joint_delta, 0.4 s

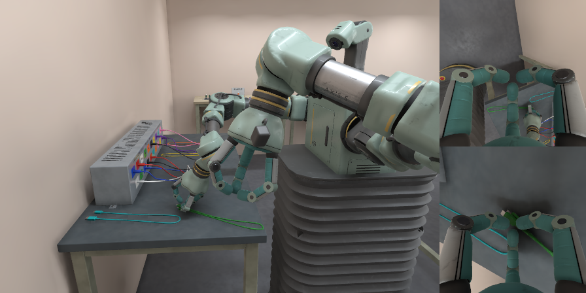R joints 95 5 -110 94 -145 101 89, 555 -9 20, 44 -22 -87, -78 39 -49, 12, tips 0 -14 132, 13 7 133, -12 7 132. L joints 132 73 -101 120 -129 124 21, 420 411 268, 36 13 -93, 87 32 38, 12, tips 0 14 132, 12 -7 132, -12 -7 133. Torso joints 277. Base. Camera 459 829 487, -4 -95 -30, -100 4 -2

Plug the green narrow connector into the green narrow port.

R491498496497493496506501t500500500i500500500m500500500 L500500500500500500500501t500500500i500500500m500500501 B500500500
